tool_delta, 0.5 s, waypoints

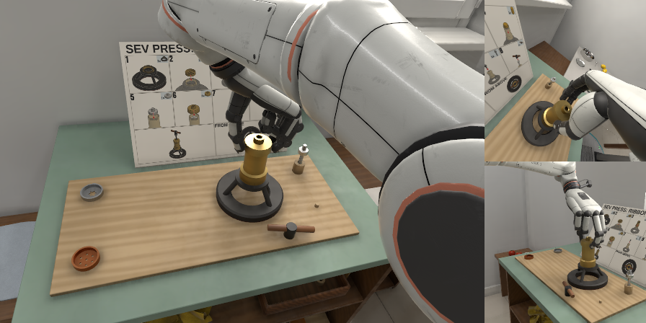R 73 386 508, 0 100 0, 96 0 28, 52, tips 22 28 177, 34 102 178, 9 102 178, -15 61 80, -31 60 72. Camera 559, 7 65 75, 99 -10 0

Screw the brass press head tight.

R500499500500500500517t500492500i499511500m500512500r501496504l501498505
